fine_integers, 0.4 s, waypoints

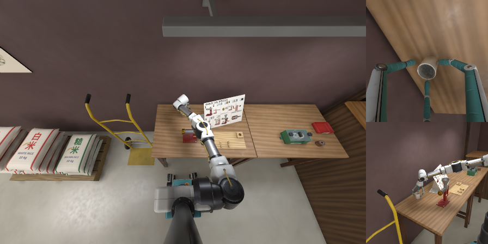R 812 -33 54, 30 1 -95, -50 85 -15, 74, tips 0 -43 199, 38 22 199, -38 22 199. Base. Camera 47 -7 1165, 48 -2 -88, -4 -100 0
81227,-3289,5414,-7813,27369,-1114,7404,0,-4309,19922,3785,2183,19945,-3752,2195,19911,0,0,0

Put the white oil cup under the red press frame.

81308,-3283,5321,-7634,27278,-1101,6484,0,-3809,19922,3385,1983,19945,-3352,1895,19911,4,38,1
